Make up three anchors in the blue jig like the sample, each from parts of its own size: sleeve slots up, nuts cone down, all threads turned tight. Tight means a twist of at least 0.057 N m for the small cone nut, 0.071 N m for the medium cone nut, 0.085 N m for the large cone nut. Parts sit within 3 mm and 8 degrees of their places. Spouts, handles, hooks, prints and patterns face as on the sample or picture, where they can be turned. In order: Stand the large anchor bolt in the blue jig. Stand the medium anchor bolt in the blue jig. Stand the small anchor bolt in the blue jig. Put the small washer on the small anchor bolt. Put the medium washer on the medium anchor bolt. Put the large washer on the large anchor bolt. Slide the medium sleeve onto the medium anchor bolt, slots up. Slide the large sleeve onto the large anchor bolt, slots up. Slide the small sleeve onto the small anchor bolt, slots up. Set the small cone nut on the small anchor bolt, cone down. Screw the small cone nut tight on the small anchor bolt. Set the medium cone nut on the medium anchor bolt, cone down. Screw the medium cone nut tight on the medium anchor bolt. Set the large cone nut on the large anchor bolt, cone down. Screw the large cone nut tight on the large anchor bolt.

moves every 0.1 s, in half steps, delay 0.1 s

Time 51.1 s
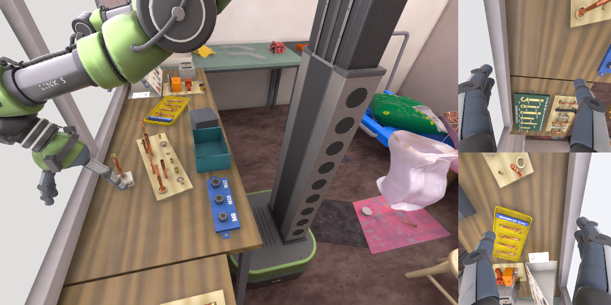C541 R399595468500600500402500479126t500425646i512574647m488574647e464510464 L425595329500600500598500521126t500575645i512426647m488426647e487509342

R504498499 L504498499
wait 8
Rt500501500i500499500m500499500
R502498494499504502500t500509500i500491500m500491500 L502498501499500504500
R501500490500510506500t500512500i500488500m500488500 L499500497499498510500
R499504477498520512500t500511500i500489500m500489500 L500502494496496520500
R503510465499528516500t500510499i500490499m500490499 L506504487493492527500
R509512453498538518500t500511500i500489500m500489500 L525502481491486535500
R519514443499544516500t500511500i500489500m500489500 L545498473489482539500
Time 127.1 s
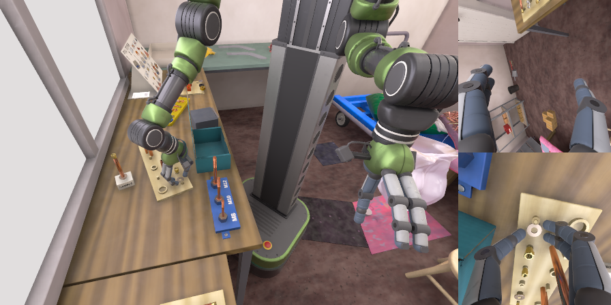C541 R462642382500600500429500430027t500477645i512521646m488521646e484529425 L570581299487570430513571569126t500575645i512426647m488426647e592532411

hold
hold
hold
Rt500504500i500496500m500496500
hold
Rt500504500i500496500m500496500
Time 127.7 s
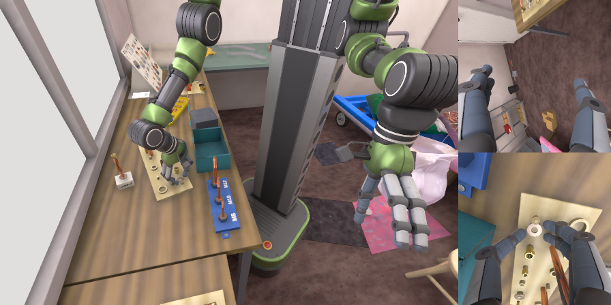C541 R462641382500600500429500430024t500479645i512520646m488520646e484530425 L570580299487570430513571569126t500575645i512426647m488426647e592532411

Rt500504500i500495500m500496500
Rt500504500m500496500
Rt500504500i500495500m500496500
Rt500504500i500495500m500496500
R501500503t500504500i500499500m500496500
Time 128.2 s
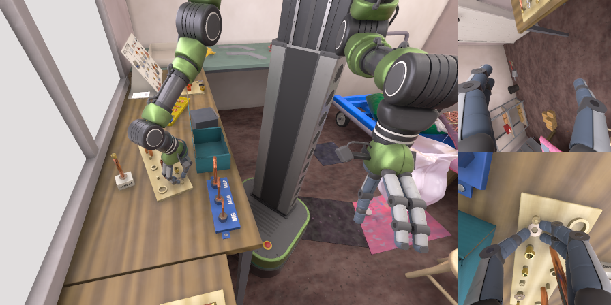C541 R462641382500600500429500430012t500485645i512515647m488514646e484530425 L570580299487570430513571569126t500575645i512426647m488426647e592532411

Rt500504500i500501500m500496500
Rt500504500m500501500
Rt500501500i500498500m500499500
Rt500503498i500495498m500496498
Rt500504498i500494498m500494498
hold
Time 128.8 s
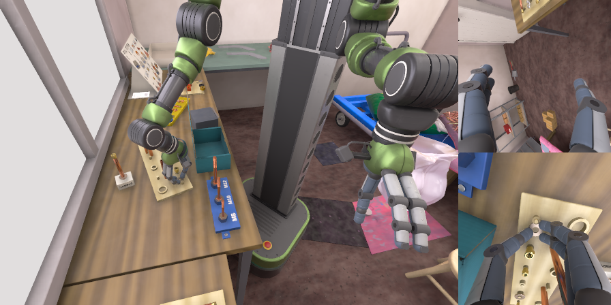C541 R462641382500600500429500430008t500488645i512514647m488514647e484530425 L570581299487570430513571569126t500575645i512426647m488426647e592532411

hold
R501488503
R502474501
R499452491500502500500
R496434475t500504499m500496499
R489424450499508502500t500503499i500497499
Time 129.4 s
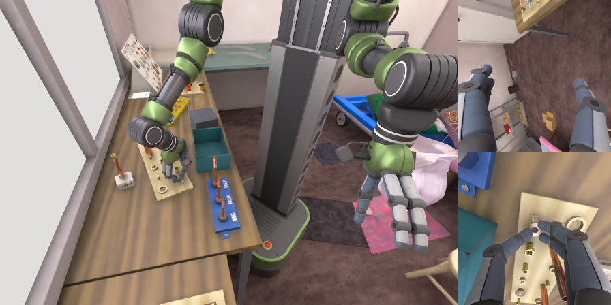C541 R462637381500600500429500430008t500488645i512513646m488513647e486531429 L570580299487570430513571569126t500575645i512426647m488426647e592532411

R489420425499512502500
R508420414500522500500
R534424416500530500500
R573434434500538500500
R601440449500542500500
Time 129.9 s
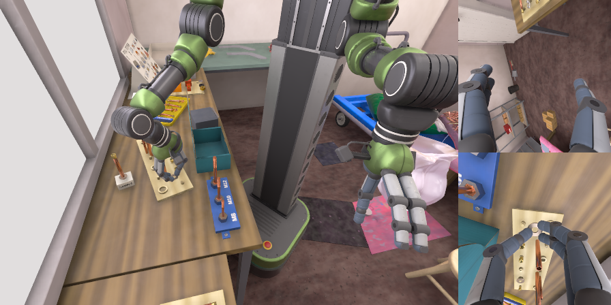C541 R463623368499600500421500439008t500488645i512513646m488513647e487530426 L569581299487571430513571569126t500575645i512426647m488426647e592532411

R622446463500542500500t500504498i500496499
R630446471500540500500m500496498
R628446475498532499500t500505498m500495498
R622448482499524497500
R601462487
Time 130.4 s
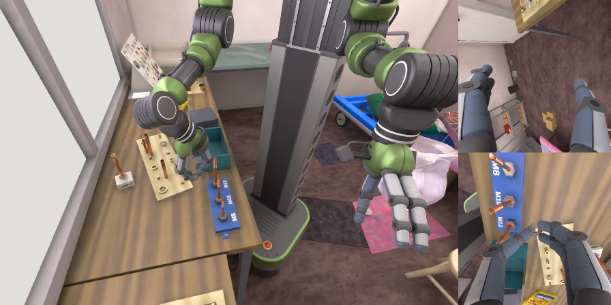C541 R486612360498600500408499461008t500488645i512513647m488513647e496533433 L570580299487570430513571569126t500575645i512426647m488426647e592532411

R578480492501510498500
R550500496
R528516499t500503499i500497499m500497499
R512518502
R506512502499500497500
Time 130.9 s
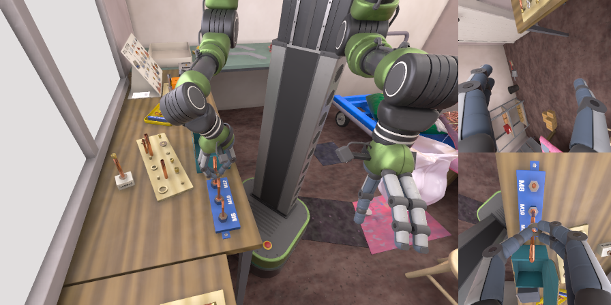C541 R498610358499600501406499467008t500488645i512513647m488513647e499534434 L570581299487571430513571569126t500575645i512426647m488426647e592532411

R501504503
hold
hold
hold
hold
R501500503
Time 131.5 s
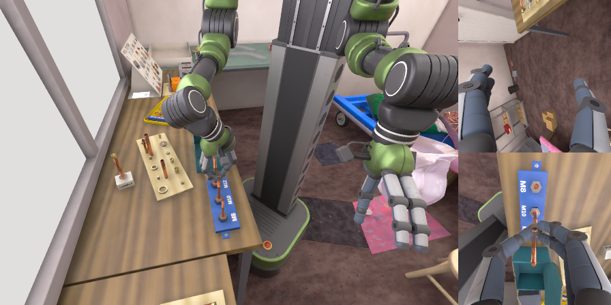C541 R498611358500600500406500467008t500488645i512513647m488513647e499534434 L570581299487570430513571569126t500575645i512426647m488426647e592532411

R501502504
R501504504
R499508502
R499510502
R499512502
R501514503
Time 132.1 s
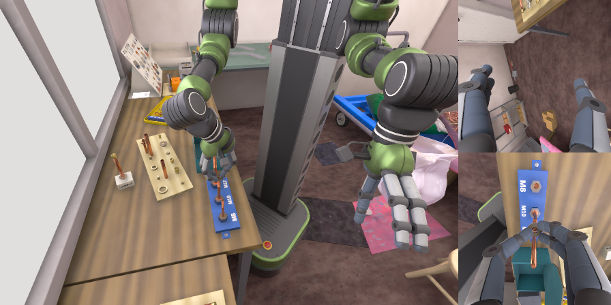C541 R498613359500600500406500467008t500488645i512513647m488513647e498534434 L570581299487570430513571569126t500575645i512426647m488426647e592532411

hold
hold
hold
hold
R499508502
R499520502i500498499
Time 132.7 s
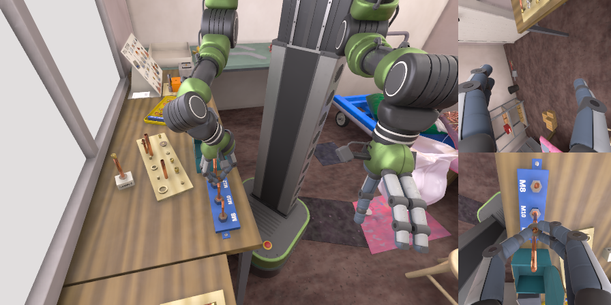C541 R498614359500600500406500467008t500488645i512513647m488513647e498534434 L570580299487570430513571569126t500575645i512426647m488426647e592532411

R499538502
R499554502
R500564500
R499570502
R500572500
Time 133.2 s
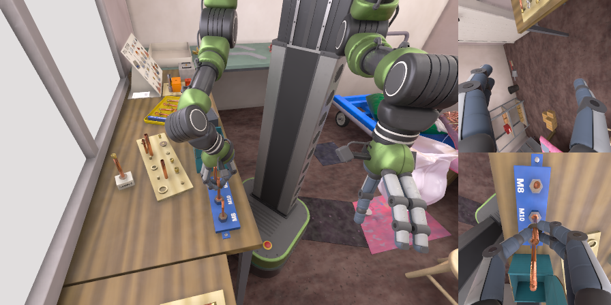C541 R498624358500600500406500467008t500488645i512513646m488513647e497533429 L570581299487571430513571569126t500575645i512426647m488426647e592532411

R499570502
R499560502
R499544502
R499526502
hold
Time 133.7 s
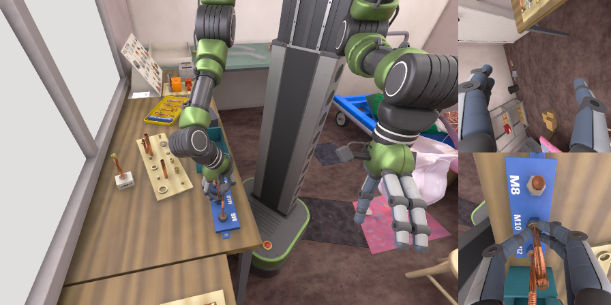C541 R498635358500600500406500467008t500488645i512513646m488513647e496530421 L570581299487571430513571569126t500575645i512426647m488426647e592532411

hold
hold
hold
hold
hold
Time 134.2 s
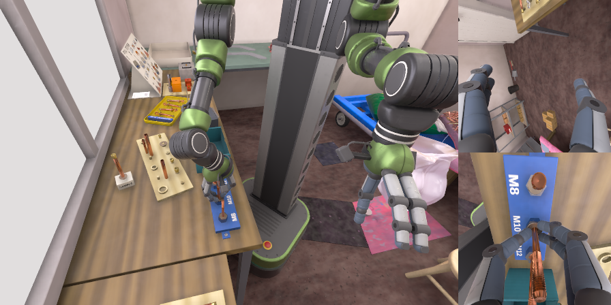C541 R498636358500600500406500467008t500488645i512513646m488513647e496530421 L570581299487570430513571569126t500575645i512426647m488426647e592532411

Rt500502499m500498499
Rt500497500i500503500m500502500
Rt500491500i500508500m500508500
R501500503t500488500i500511500m500511500
hold
hold
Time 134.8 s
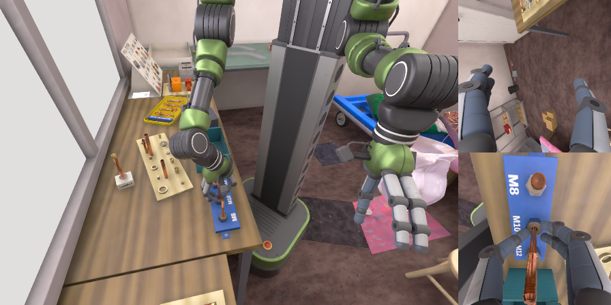C541 R498636358500600500406500467024t500479645i512520646m488520647e496530421 L570581299487570430513571569126t500575645i512426647m488426647e592532411

hold
hold
hold
hold
R499494502
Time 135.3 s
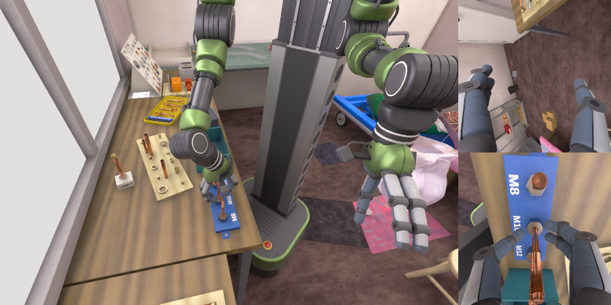C541 R498636358500600500406500467031t500475645i512524646m488524647e496530421 L570581299487570430513571569126t500575645i512426647m488426647e592532411

R499482502
R499460502
R501430503
R502400501
R501376503
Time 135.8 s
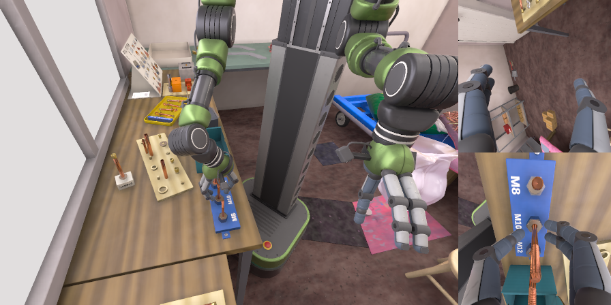C541 R498630358500600500406500467031t500475645i512524646m488524647e497532427 L570581299487571430513571569126t500575645i512426647m488426647e592532411

R496372505
R484388509500504500500
R463416517500508500500
R430452527500516500500
R399480538502524501500
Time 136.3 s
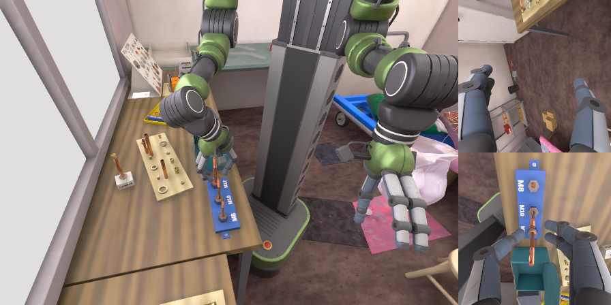C541 R495609359500600500405500469031t500475645i512524646m488524647e498534437 L570581299487570430513571569126t500575645i512426647m488426647e592532410

R375496545502530501500
R364504554500532500500
R362508561499532502500
R366508573499534502500
R374508587499534502500
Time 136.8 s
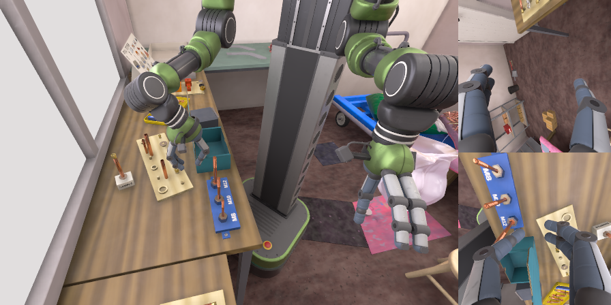C541 R471608368500600500401500488031t500475645i512524646m488524647e494535441 L570580299487570430513571569126t500575645i512426647m488426647e592532411

R386508601499534502500
R401508615499532502500
R416508626501530503500
R429508637501528503500
R442508643503528503500
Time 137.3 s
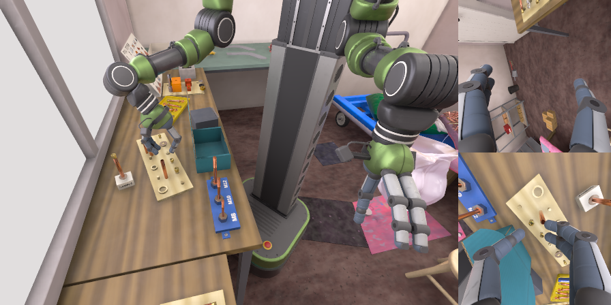C541 R450610388500600499400500509031t500475645i512524646m488524647e495536449 L570580299487570430513571569126t500575645i512426647m488426647e592532411

R451508646503526509500
R457510648503526511500
R458520646503526509500
R461536637503524505500
R465558619501520496500
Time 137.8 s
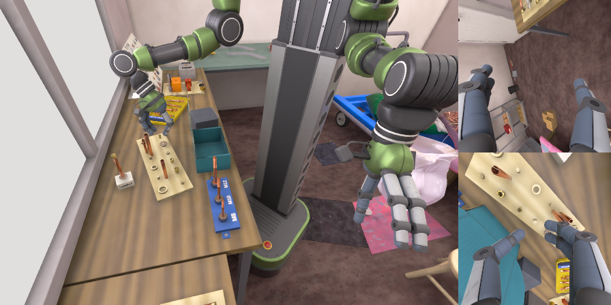C541 R440613416496600500404496527031t500475645i512524646m488524647e502536455 L570580299487570430513571569126t500575645i512426647m488426647e592532410

R473580594499516491500
R480598565
R486598542499506496500
R495584522
R499558510
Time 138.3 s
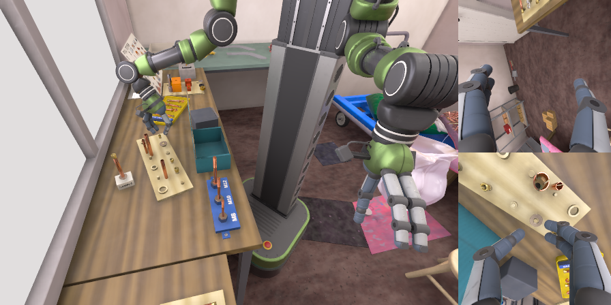C541 R435629431500600499406500535031t500475645i512524646m488524647e495536454 L569580299487570430513571569126t500575645i512426647m488426647e592532410

R501532504
hold
R502504501
hold
hold
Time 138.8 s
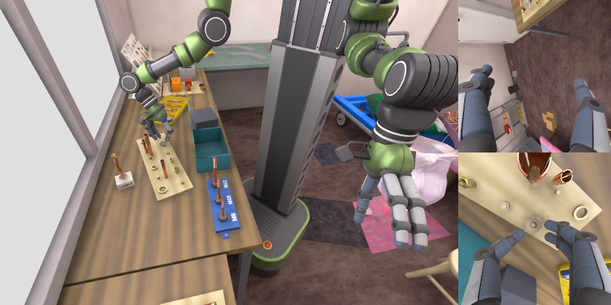C541 R435634432500600500407500536031t500475645i512524646m488524647e492536453 L570580299487570430513571569126t500575645i512426647m488426647e592532410

hold
R502508501
R504518501
R504526501
R504526501
R502520501
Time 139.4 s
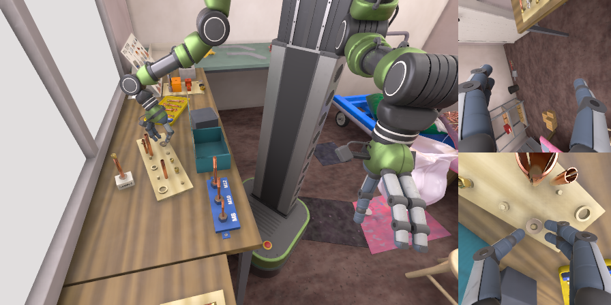C541 R435637432500600500407500536031t500475645i512524646m488524647e490536453 L570580299487570430513571569126t500575645i512426647m488426647e592532410

hold
hold
hold
hold
Rt500503500i500496500m500496500
Rt500504500m500495500
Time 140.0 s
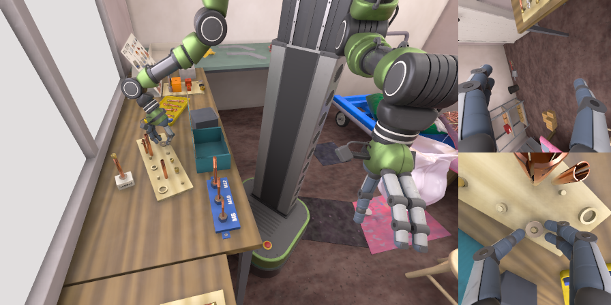C541 R436639432500600500407500536031t500476645i512523646m488523647e489535453 L569580299487570430513571569126t500575645i512426647m488426647e592532410

Ri500496500
Rt500504500i500496500m500495500
Rt500504500i500496500m500495500
Rt500504500i500496500m500495500
Rt500504500i500496500m500495500
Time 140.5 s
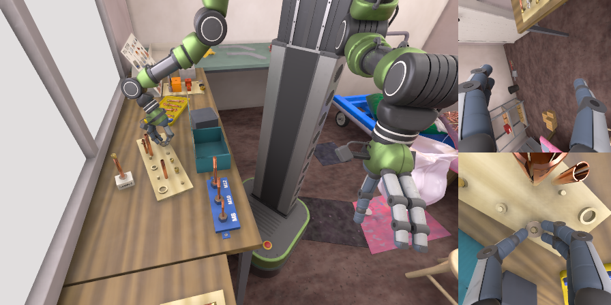C541 R436639432500600500407500536018t500482645i512517646m488516647e489535453 L569580299487570430513571569126t500575645i512426647m488426647e592532410

Rt500504500i500496500m500495500
Rt500504500i500496500m500499500
Rt500504500i500496500
Rt500502500i500499500m500497499
Rt500505498i500496498m500494498
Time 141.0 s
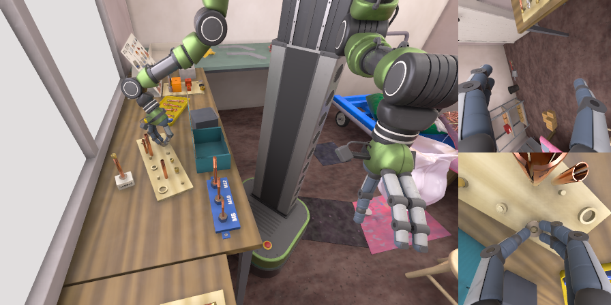C541 R436639432500600500407500536013t500485646i512515647m488514647e489535453 L570580299487570430513571569126t500575645i512426647m488426647e592532410

hold
hold
R501488503
R502470501
R503436497
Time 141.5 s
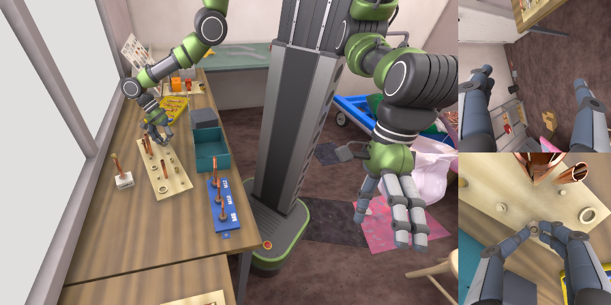C541 R435638432500600500407500536013t500484645i512515647m488514647e490536453 L569580299487570430513571569126t500575645i512426647m488426647e592532410

R506404487500498500500
R513382466501494503500
R521374444503490505500
R531384413504484512500
R539402391504478518500
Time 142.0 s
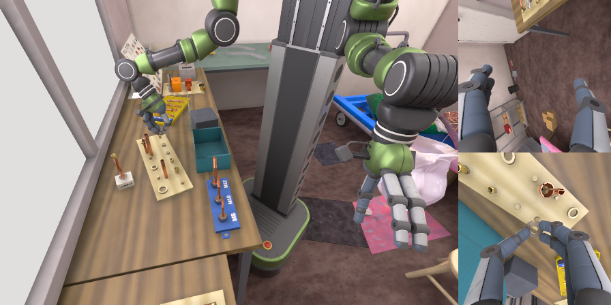C541 R437618425497600501405497532013t500484645i512515647m488514647e501536455 L570580300487570430513571569126t500575645i512426647m488426647e592532410

R543424371503474516500
R548442362501472511500
R556452358501472504500
R565456361499470502500
R582456373500468506500
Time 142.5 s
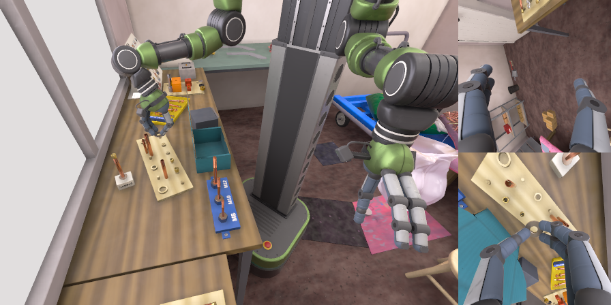C541 R446606399489599502402489514013t500484645i512515646m488514647e502536454 L570580299487570430513571569126t500575645i512426647m488426647e592532410

R601454386499466510500
R618452406499466510500
R632452426498466506500
R643454444497466508500
R649458459497466508500
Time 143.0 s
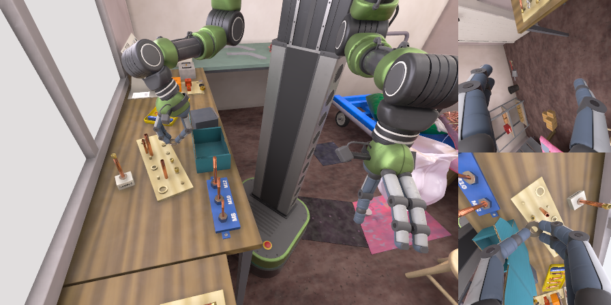C541 R468597381483599499402483492013t500484645i512515646m488514647e503536455 L570580299487570430513571569126t500575645i512426647m488426647e592532411

R645474470499468504500
R635496475500470494500
R607534483504478482500
R576566487504484474500
R542574493508490471500
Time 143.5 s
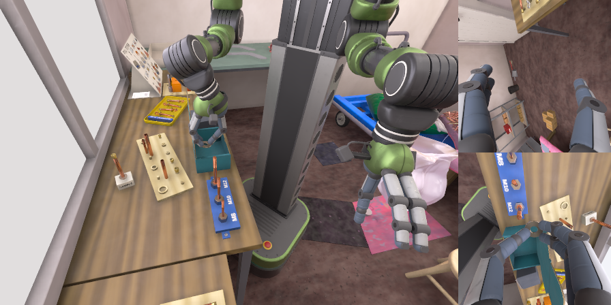C541 R492598376487599497404486475013t500484645i512515646m488514647e503536456 L570580299487570430513571569126t500575645i512426647m488426647e592532410

R520564496505494472500
R509540499505498478500
hold
R501506503
hold
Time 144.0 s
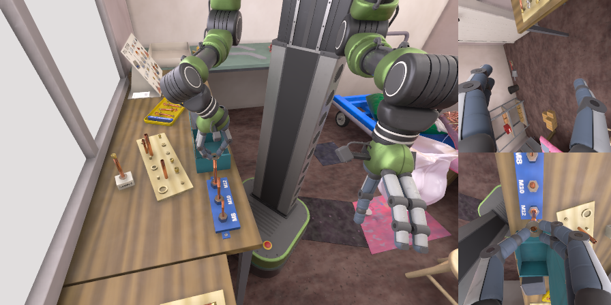C541 R494606375500600500404500472013t500484645i512515646m488514647e502536452 L570581299487571430513571569126t500575645i512426647m488426647e592532410

hold
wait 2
R501500504
hold
R501502504
R501504504
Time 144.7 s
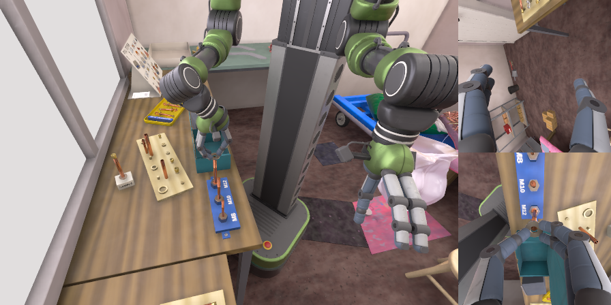C541 R494606375500600500404500472013t500484645i512515646m488514647e502536452 L570581299487571430513571569126t500575645i512426647m488426647e592532410

R501508504
R501510503
R501514503
R499514502
hold
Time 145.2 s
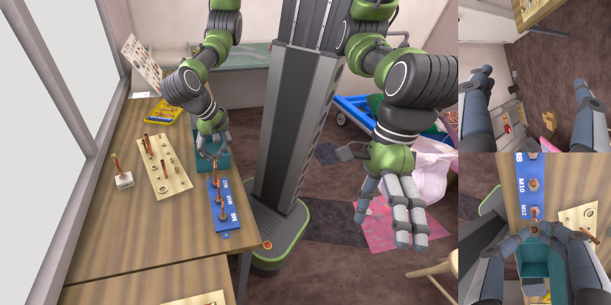C541 R494608376500600500404500472013t500484645i512515646m488514647e502536452 L570580299487570430513571569126t500575645i512426647m488426647e592532410

hold
hold
R502500501
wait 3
R501508503
R501518503t500504498i500497499m500495498
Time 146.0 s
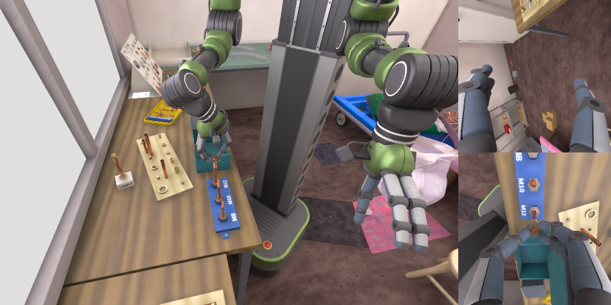C541 R494609376500600500404500472013t500484645i512515646m488514647e502536452 L570580299487570430513571569126t500575645i512426647m488426647e592532410

R501538503
R499554502m500496498
R500564500t500503499m500496499
R500570500i500498499
R502572501
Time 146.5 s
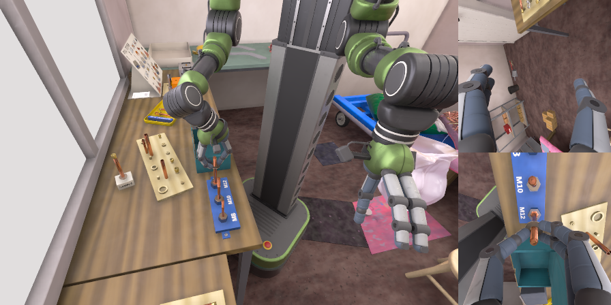C541 R494619375500600501404500472014t500484645i512515646m488514647e501536449 L570580299487570430513571569126t500575645i512426647m488426647e592532410

R501570503
R501558503
R501544503
R501528503
hold
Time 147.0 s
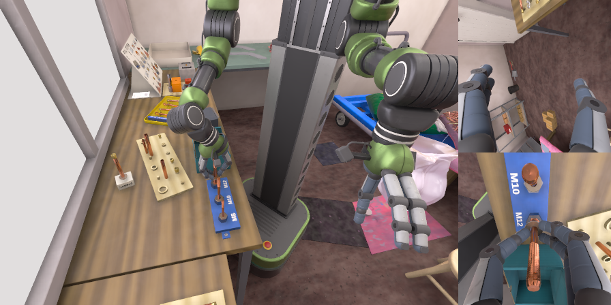C541 R494630376500600501404500472014t500484645i512515646m488514647e500536444 L570581299487571430513571569126t500575645i512426647m488426647e592532410

hold
hold
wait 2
Rt500501500i500500499m500499499
Rt500497500i500503500m500504499
Rt500495500i500505500m500507499
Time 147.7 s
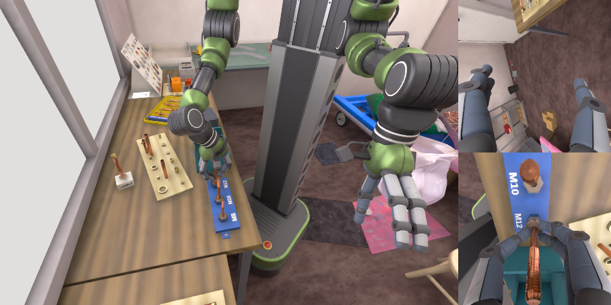C541 R494631376500600500404500472014t500484645i512515646m488514647e499536444 L570581299487571430513571569126t500575645i512426647m488426647e592532410

Rt500495500i500505501m500507500
hold
hold
Ri500501500
R499496502
R499486502
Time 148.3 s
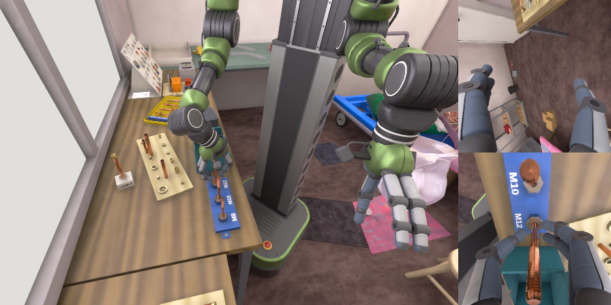C541 R494631376500600500404500472025t500479645i512520647m488521646e499536444 L570581299487570430513571569126t500575645i512426647m488426647e592532410

R499470502
R501442503
R502412501
R501386503499500502500
R501368503498500506500
